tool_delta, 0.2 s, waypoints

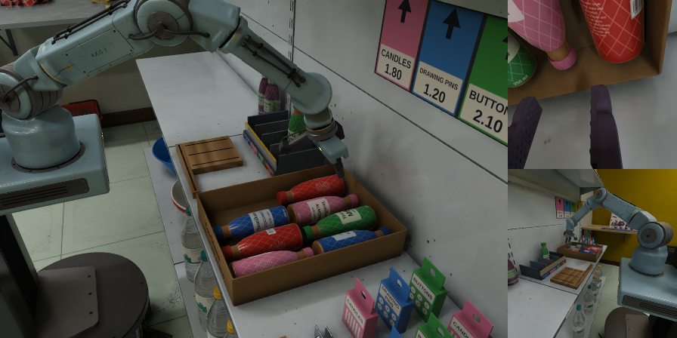R 180 513 818, 32 94 9, -28 0 96, 42. Camera 641, 0 54 84, 100 1 0

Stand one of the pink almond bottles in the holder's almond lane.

R511475528499499494500
